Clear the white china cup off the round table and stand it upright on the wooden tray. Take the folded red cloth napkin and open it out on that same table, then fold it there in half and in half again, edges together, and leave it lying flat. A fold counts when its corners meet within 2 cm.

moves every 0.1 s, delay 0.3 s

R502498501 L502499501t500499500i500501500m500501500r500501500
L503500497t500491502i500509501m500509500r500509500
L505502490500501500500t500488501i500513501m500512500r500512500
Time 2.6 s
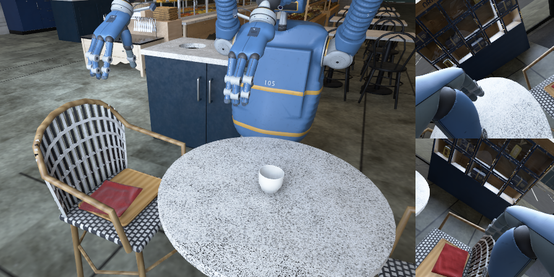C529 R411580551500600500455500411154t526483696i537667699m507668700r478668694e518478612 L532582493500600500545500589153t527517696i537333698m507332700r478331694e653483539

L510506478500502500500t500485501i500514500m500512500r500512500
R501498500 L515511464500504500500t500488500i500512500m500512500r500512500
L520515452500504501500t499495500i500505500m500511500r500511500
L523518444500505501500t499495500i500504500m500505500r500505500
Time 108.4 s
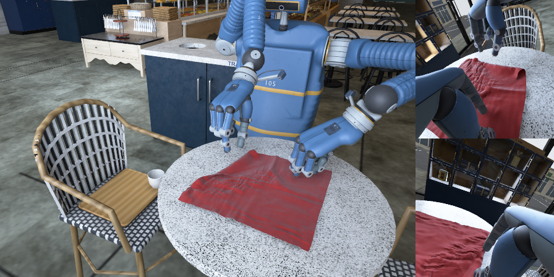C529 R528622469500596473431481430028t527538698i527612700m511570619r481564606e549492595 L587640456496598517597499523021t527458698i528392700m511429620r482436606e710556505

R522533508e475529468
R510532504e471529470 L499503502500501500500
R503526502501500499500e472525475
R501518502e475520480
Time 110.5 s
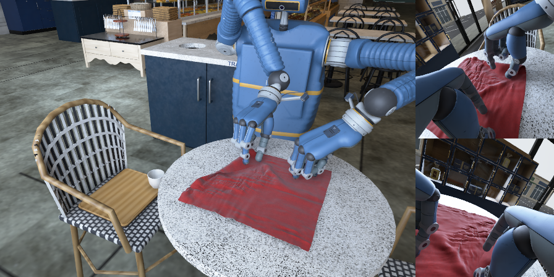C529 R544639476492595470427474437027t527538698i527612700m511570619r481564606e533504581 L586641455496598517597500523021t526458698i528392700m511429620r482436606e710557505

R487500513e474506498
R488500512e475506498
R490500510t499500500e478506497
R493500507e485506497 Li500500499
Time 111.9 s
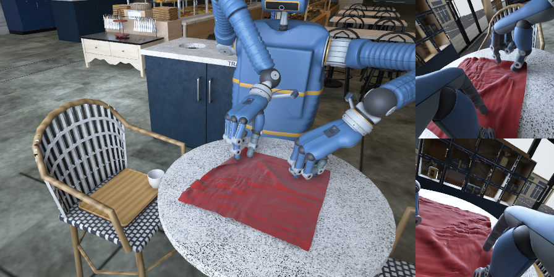C529 R537639482492595470426474437027t526538699i527612700m511570619r481564606e517505582 L586642455496598517597500523021t526458698i528393700m511429620r482436606e710557505

R487499511
R487500511t499499499
R487500511
R487500511
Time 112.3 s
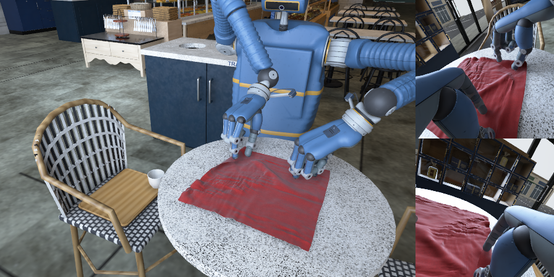C529 R535639484492595470427474437028t526538698i527612700m511570619r481564606e516504583 L586642456497598517597499523021t526458698i528393700m511429620r482436606e710557505

R487499511 Li499499500
R487499511t500499500
R487499511
R488499511 Li499499500
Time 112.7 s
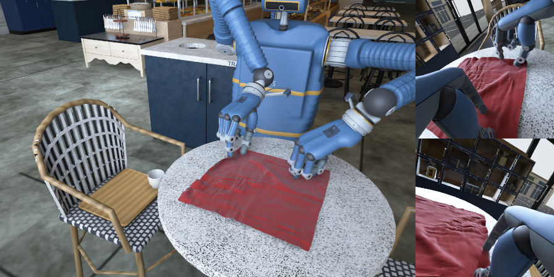C529 R531639487492595470427474437028t526538697i527612700m511570619r481564606e513503585 L586642456497598517597499523021t526458698i528393700m511429620r482436606e710557505

R489499510t500500501
hold
hold
Lt499501500
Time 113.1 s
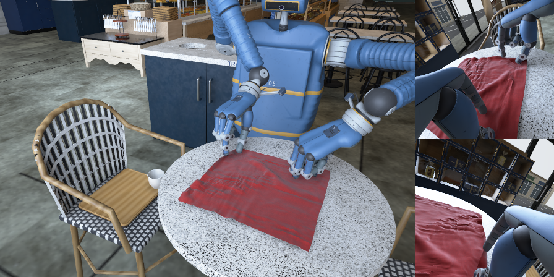C529 R527639490493595470427474437028t526537697i527612700m511570619r481564606e511501586 L586642455497598517597499523021t526458698i528392700m511429620r482436606e710557505

R499499501 Li499498500
hold
Rt499499500
R499496501 Li499499501
R498489502
R498478502500499500500
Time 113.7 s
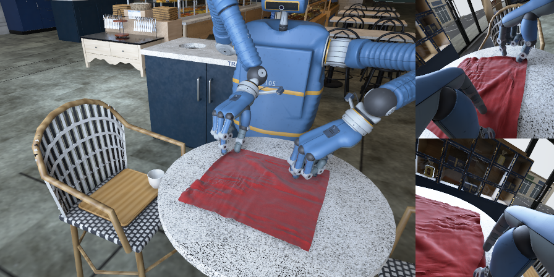C529 R526639491493595470426474437027t527538698i527612700m511570619r481564606e510500587 L586642455497598517597500523022t526458698i528392700m511429620r482436606e710557505

R501466501501498499500
R505462499503495498500e487483520
R511470495506490497500e480489517
R514483492508487496500
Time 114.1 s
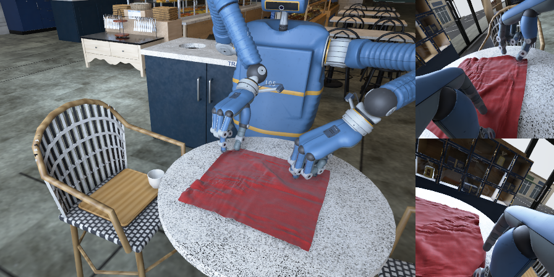C529 R525636491492595470427474437028t526537698i527612700m511570619r481564606e509499589 L586641455496598517597500523022t526459698i528393700m511430620r482436606e710557505

R511493493507489496500 Lt500500501
L500503502500500500500i500498500
R502498500
Li500499499
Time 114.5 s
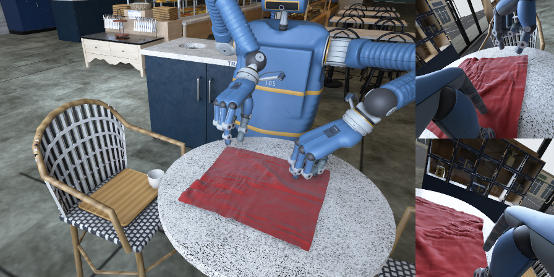C529 R529627490498597476433481428028t526537698i527612700m511570619r481564606e505494595 L586641455496598517597500523022t526458698i528392700m511430620r482436606e710557505

hold
Lt499500500i500501500
R499499501500500500500 L500498501500500500500
Lt500500499
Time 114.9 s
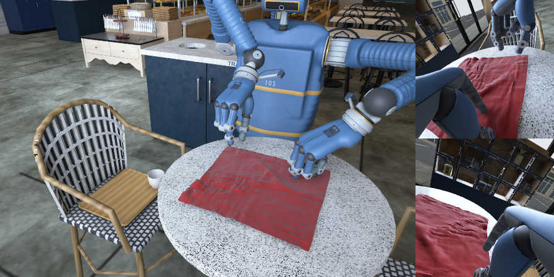C529 R530627489501598478435484426028t526537698i527612700m511570619r481564606e502494596 L586641455496599517597500523022t527458699i528391700m511429620r482436606e710557505

Lt499501499
hold
hold
R499496499500498501500 L499490501t500500501
R496494496501495502500 L498479499
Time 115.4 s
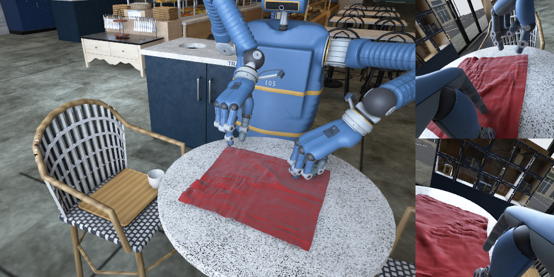C529 R530627489501598478435484426028t526537698i527612700m511570619r481564606e502494596 L586641455497598517597499523021t526458698i528392700m511430620r482436606e709556505

R492491491502490503500 L495463493t501499500
R489487486503485504500 L493451486499501500500
R486485483504481505500 L490452479494504500500
R485484480504479506500 L488460472488508500500e479493492
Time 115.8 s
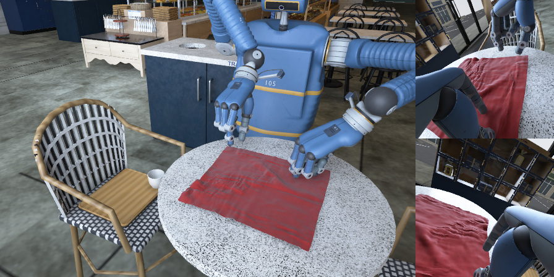C529 R530627489500598479437484424028t526537698i527612700m511570619r481564606e502494597 L586640455496598517597500523022t526459698i528392700m511430620r482436606e710556505

R485483479504478507500 L486473467483512501500e477499490
R485484478503478507500 L484482462481514501500e475504489
R485484478503477507500 L483488458480515502500
R486485477503477506500 L482491456479515502500
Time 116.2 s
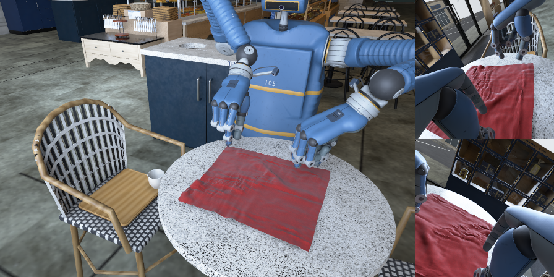C529 R526623484498599483453485413028t526537698i527612700m511570619r481564606e497493599 L584626449496599512598501519021t527458698i528392700m511430620r482436606e706551504

R485486477503477506500 L482492455478514502500
R485487477503478506500e477521491 L483493455478514502500
R486488476503478507500 L483493454478514502500
R486489476503478507500 L483493454478515502500
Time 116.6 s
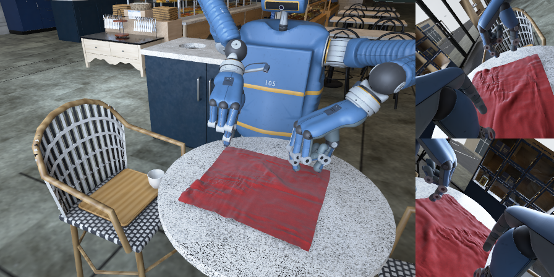C529 R521619477494599488477487404028t526537698i527612700m511570619r481564606e493494601 L578621435495600493600505503021t527458698i528392700m511430620r482436606e699551501

R486491475501477507500 L483494454478515502500
R486492475500477507500 L484494455478514502500e471520489
R485493475497478508500 L485494456479513502500
R485494475496478509500 L486494459480512502500
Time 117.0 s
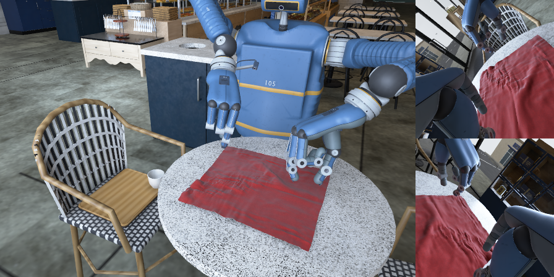C529 R517616469489599491502492400028t526537698i527612700m511570619r481564606e485500599 L573620418490595471599506485021t527458698i528392700m511430620r482436606e691553498

R485496475495478509500 L488495466484511502500
R485498475494478509500 L491496475488508501500
R485500474494479509500 L494496486492505501500
R485501474494479509500
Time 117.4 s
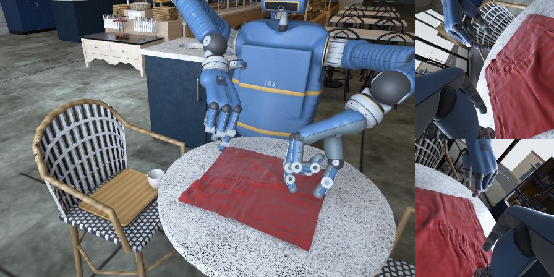C529 R512614461483598488528493404028t526537698i527612700m511570619r481564606e475511596 L567618403482587453595503468021t527458698i528392700m511430620r482436606e684558496

R486501473494479509500 L499497499
R486503473494478509500
R485504473494478509500
R485505473495479509500
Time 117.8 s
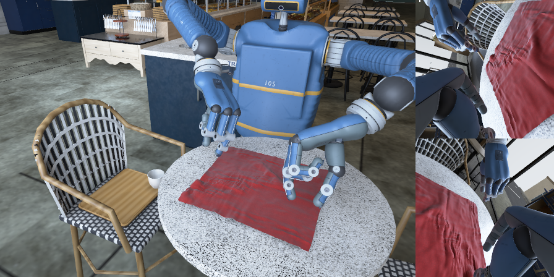C529 R507614451476595479551493414028t526537698i527612700m511570619r481564606e469523592 L564617396477581447592500461021t527458698i528392700m511430620r482436606e679561495

R485505474495480509500
R487505476495481508500
R489504481495484507500
R492503486496488505500
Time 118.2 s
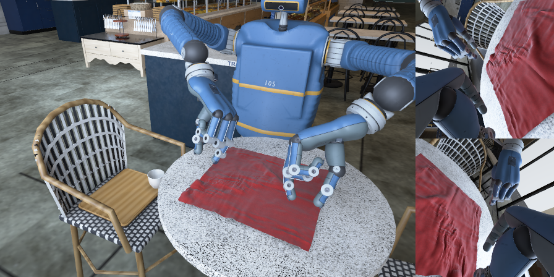C529 R502615442473591468570496429028t526537698i527612700m511570619r481564606e465537587 L564617395477581446592500461021t527458698i528392700m511430620r482436606e680561495

R495501492
R498499497
hold
hold
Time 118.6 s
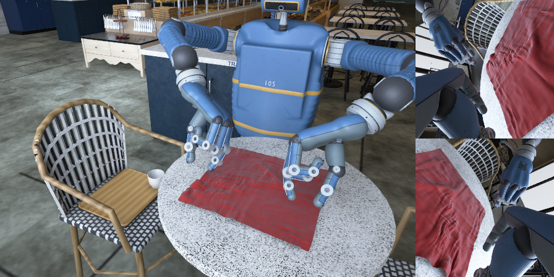C529 R498617434473588460583500444028t526537698i527612700m511570619r481564606e467548582 L564617395477581446592500461021t527458698i528392700m511430620r482436606e680561495

hold
hold
hold
hold
